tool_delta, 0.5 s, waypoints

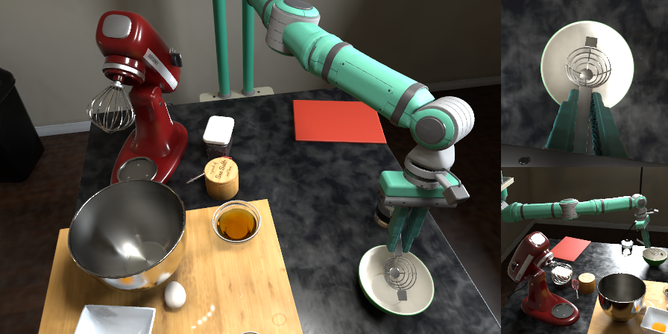R 305 629 342, -1 97 -26, -100 0 3, 17. Camera 748, 0 75 66, 100 -1 0

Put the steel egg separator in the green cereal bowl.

R490502540500500499492
